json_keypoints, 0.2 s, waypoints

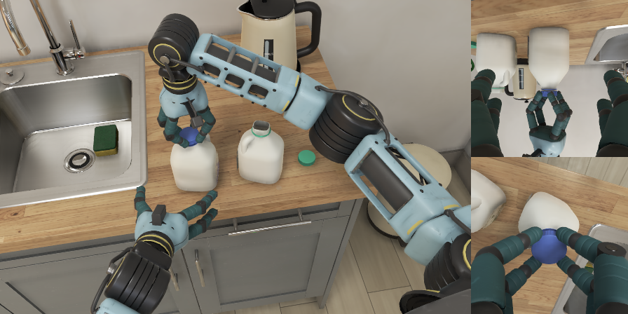R 599 -277 157, 3 0 -100, 50 86 1, 13, tips 19 -15 130, 19 15 130, -19 16 130, -19 -17 130. L 523 -148 136, 45 -76 -47, 86 51 0, 112, tips 19 66 131, 19 -66 131, -19 -66 131, -19 66 131. Camera 171 104 782, 39 -48 -78, -80 -59 -4
{"right": {"points": [595.7, -276.9, 277.3, 591.0, -291.3, 157.2, 607.6, -262.9, 157.6], "thumb": [19.1, -14.6, 130.1], "index": [18.6, 14.5, 130.1], "middle": [-18.6, 16.0, 130.3], "ring": [-18.6, -16.6, 130.4]}, "left": {"points": [468.9, -57.0, 192.5, 579.7, -114.2, 135.9, 466.5, -181.6, 135.8], "thumb": [18.6, 66.1, 131.1], "index": [18.6, -66.0, 131.1], "middle": [-18.6, -66.0, 131.1], "ring": [-18.6, 66.1, 131.1]}}

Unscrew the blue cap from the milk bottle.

{"right": {"points": [596.0, -277.6, 276.5, 594.4, -286.3, 156.4, 604.5, -269.0, 156.7], "thumb": [16.7, 1.0, 123.7], "index": [21.6, -12.5, 115.1], "middle": [-15.6, -13.1, 114.3], "ring": [-15.6, 14.4, 113.4]}, "left": {"points": [497.7, -104.4, 157.8, 608.5, -161.5, 101.1, 495.4, -229.0, 101.0], "thumb": [18.6, 66.1, 131.0], "index": [18.6, -66.1, 131.0], "middle": [-18.6, -66.1, 131.0], "ring": [-18.6, 66.2, 131.0]}}
